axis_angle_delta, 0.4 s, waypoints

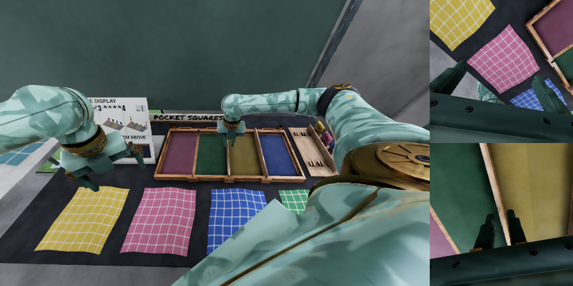R 452 -355 883, 1 -1 -100, -59 -81 0, 21. L 440 52 1032, 0 0 -100, 0 -100 0, 110. Base. Head -35 48. Camera 127 -45 1384, 55 -38 -74, -58 -82 0

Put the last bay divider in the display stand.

right position: -3.0 -4.7 2.0; rotation: -0.10 0.99 -0.06 0.4
left position: 0.0 0.0 0.0
base: 0.0 0.0 0.0
